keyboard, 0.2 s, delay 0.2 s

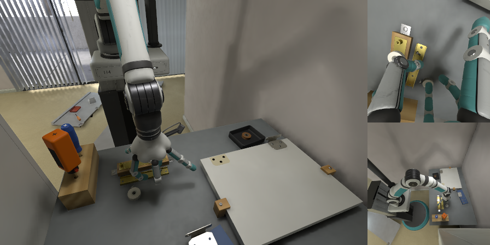R -82 430 335, 1 100 1, -30 1 -95, 47, tips 0 -31 146, 111 -36 131, 19 25 146, -18 26 146, -113 -37 129. Camera 493, 1 59 81, 100 -1 0

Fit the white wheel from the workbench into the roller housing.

> a19 f2 s11
